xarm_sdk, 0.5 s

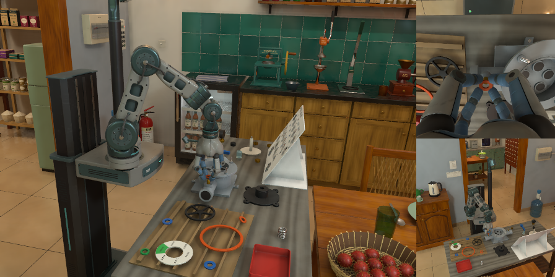R 425 7 103, -1 0 -100, 64 77 0, 23, tips 0 -21 157, 22 0 157, 0 22 157, -21 0 156. Base. Camera 816 -1187 705, -30 89 -34, 94 33 3
arm.set_servo_cartesian([424.8, 7.3, 103.3, -179.8, -0.2, 140.0])
arm.set_gripper_position(124)
arm.move_thumb(0.0, -20.8, 156.7)
arm.move_index(21.6, 0.0, 156.7)
arm.move_middle(0.0, 21.6, 156.6)
arm.move_ring(-21.3, 0.0, 156.5)
base.move(0.0, 0.0, 0.0)

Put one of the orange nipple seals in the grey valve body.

arm.set_servo_cartesian([423.8, 7.3, 98.8, -180.0, -0.2, 140.0])
arm.set_gripper_position(102)
arm.move_thumb(0.0, -19.3, 156.0)
arm.move_index(18.9, 0.0, 154.9)
arm.move_middle(0.0, 18.6, 154.9)
arm.move_ring(-18.5, 0.0, 155.5)
